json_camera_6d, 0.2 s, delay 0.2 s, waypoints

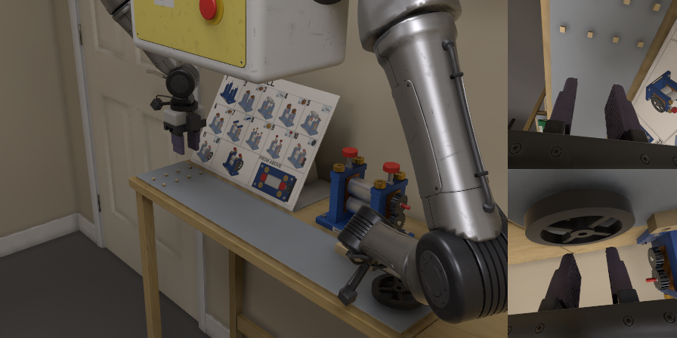R 272 184 1083, 51 45 73, -68 -31 66, 31. L -173 -58 1504, 0 92 40, 75 -26 61, 34. Base. Camera 668, 1 -92 -40
{"right": {"position": [0.272, 0.184, 1.083], "rotation": [-0.525, 0.839, -0.143, -0.680, -0.313, 0.663], "gripper": 0.031}, "left": {"position": [-0.173, -0.058, 1.504], "rotation": [-0.660, -0.300, 0.689, 0.751, -0.259, 0.607], "gripper": 0.034}, "base": [0.000, 0.000, 0.000]}

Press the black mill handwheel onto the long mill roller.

{"right": {"position": [0.272, 0.186, 1.081], "rotation": [-0.536, 0.832, -0.146, -0.661, -0.305, 0.686], "gripper": 0.031}, "left": {"position": [-0.173, -0.057, 1.503], "rotation": [-0.660, -0.300, 0.689, 0.752, -0.259, 0.607], "gripper": 0.034}, "base": [0.000, 0.000, 0.001]}
